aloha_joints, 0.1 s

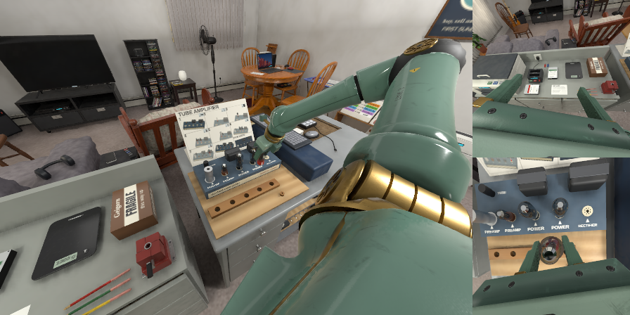R joints 17 112 -41 115 97 -41 45, 382 -533 181, 35 -7 -94, -21 -98 0, 41. L joints 14 83 57 120 -119 115 -42, 373 426 559, 82 -18 -55, -40 -86 -32, 110. Torso joints 319. Base. Head -50 40. Camera 128 -65 605, 49 -59 -64, -77 -64 0
[0.239, 1.443, 1.001, 2.101, -2.083, 2.010, -0.738, 1.00, 0.297, 1.962, -0.716, 2.006, 1.688, -0.717, 0.779, 0.38, 0.319, 0.000, 0.000, 0.000, -0.873, 0.698]

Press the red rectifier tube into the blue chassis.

[0.239, 1.445, 1.000, 2.101, -2.082, 2.009, -0.737, 1.00, 0.347, 1.891, -0.764, 1.791, 1.913, -0.733, 0.375, 0.29, 0.319, 0.000, 0.000, 0.000, -0.872, 0.698]
